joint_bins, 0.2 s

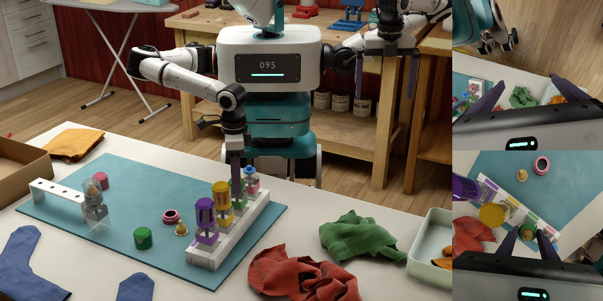R joints 108 22 -106 92 -73 80 149, 470 -74 137, 0 0 -100, -99 -13 0, 50. L joints 6 120 28 118 -47 101 -141, 288 333 331, 0 0 -100, 0 100 0, 128. Torso joints 329. Base. Camera 1699 81 916, -87 -13 -48, -12 99 -5

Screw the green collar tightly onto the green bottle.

133 127 121 128 133 123 171 129 128 128 128 127 128 128 128 255 127 128 128 128
